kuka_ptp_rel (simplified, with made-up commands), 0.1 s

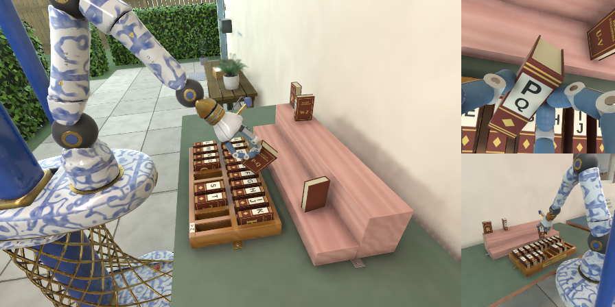R joints -10 14 -17 130 -10 -5 114, 563 -62 1038, 67 -11 -74, -28 -95 -10, 24, tips 0 -30 146, 8 13 141, -8 13 141. Torso joints 579. Base. Camera 430 -666 1430, 8 83 -55, 99 -14 -7

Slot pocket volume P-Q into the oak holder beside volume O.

PTP_REL {A1 6.25, A2 -1.70, A3 7.07, A4 -1.69, A5 5.07, A6 9.67, A7 -5.20}
GRIP(9.4)
SET_index({index_x 0.6, index_y 0.1, index_z 1.3})
